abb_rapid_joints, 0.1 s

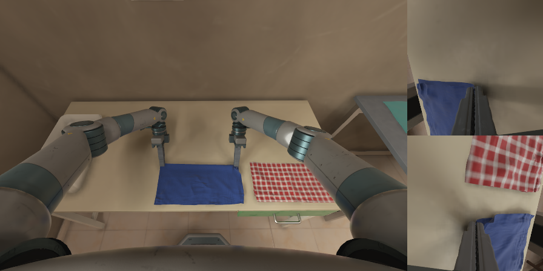R joints 52 15 -81 47 -99 93 -58, 531 -167 823, -55 1 -84, -84 0 55, 1. L joints 55 19 -90 48 -91 89 -61, 531 212 822, -55 0 -83, 83 0 -55, 2. Torso joints 937. Base. Head 0 55. Camera 130 0 1651, 57 0 -82, 0 -100 0
T_ROB_R: MoveAbsJ [52.2,14.8,-80.6,47.1,-98.6,92.7,-58.3], vmax, fine, tool0;
T_ROB_R: g_MoveTo 1.3;
T_ROB_L: MoveAbsJ [55.4,18.9,-89.7,47.8,-90.6,89.0,-61.2], vmax, fine, tool0;
T_ROB_L: g_MoveTo 2.1;
Set_torso [936.8];
Set_base [0.0,0.0,0.0];
Set_head [0.1,54.9];

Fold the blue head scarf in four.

T_ROB_R: MoveAbsJ [52.6,13.8,-80.8,44.8,-98.8,92.5,-59.5], vmax, fine, tool0;
T_ROB_R: g_MoveTo 0.4;
T_ROB_L: MoveAbsJ [55.6,17.9,-89.7,45.7,-90.8,88.9,-62.3], vmax, fine, tool0;
T_ROB_L: g_MoveTo 2.0;
Set_base [0.1,-0.1,0.0];
Set_head [0.2,54.9];
